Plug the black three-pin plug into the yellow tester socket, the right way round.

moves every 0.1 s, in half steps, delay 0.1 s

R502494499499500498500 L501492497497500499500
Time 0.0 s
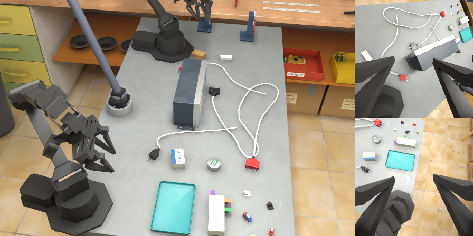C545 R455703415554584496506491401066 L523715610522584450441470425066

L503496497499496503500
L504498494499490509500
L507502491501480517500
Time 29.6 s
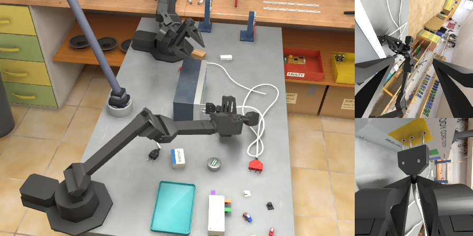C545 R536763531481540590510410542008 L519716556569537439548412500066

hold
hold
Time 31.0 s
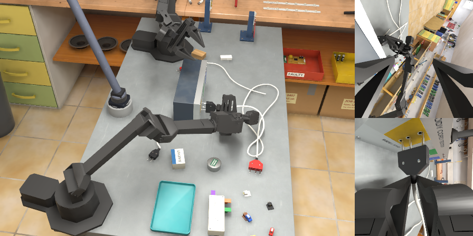C545 R536762531481540589510410543008 L519716556569537439548412500066

R440474549
hold
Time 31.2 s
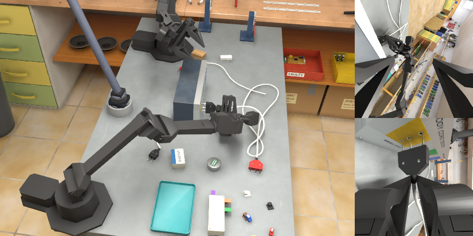C545 R536762531481540589511410543008 L519716556569537439548412500066

hold
R442472553503480497500
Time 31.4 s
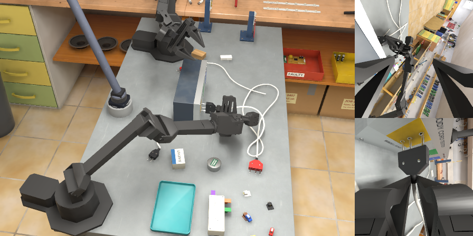C545 R536762530481540590512410543008 L519716556569537439548412500066

hold
hold
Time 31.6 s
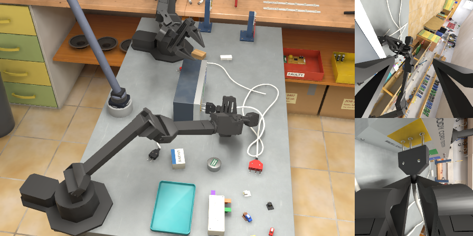C545 R536763530481540590512410543008 L519716556569537439548412500066

hold
R475464534504490490500
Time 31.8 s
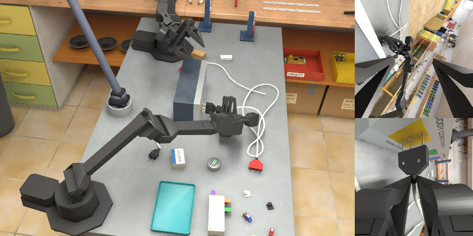C545 R536763530480540590512410543008 L519716556569537439548412500066

R504458516505498485500
R509456511504500483500
hold
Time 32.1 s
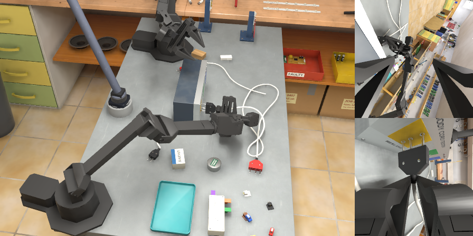C545 R536763530481540590511410543008 L519716556569537439548412500066

R507454506503498488500
R504452505504496490500
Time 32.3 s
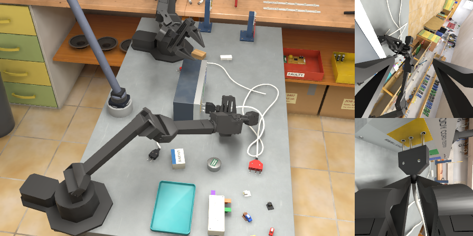C545 R536763531481541589510410543008 L519716556569537439548412500066

R495452509505494491500
R489458515506494493500
